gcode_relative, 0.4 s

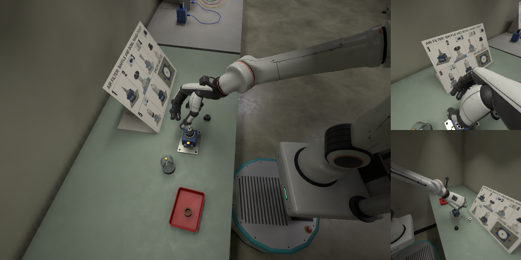R 614 -101 143, 40 46 -79, 55 -81 -19, 34, tips 21 39 177, 34 94 178, 9 94 178, -14 57 93, -30 55 84. Base. Camera 543 300 722, 2 -53 -85, -100 -5 1

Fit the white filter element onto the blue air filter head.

G91 G1 X8.1 Y-53.0 Z-2.7 A-0.8 B-3.3 C2.1 S33.9
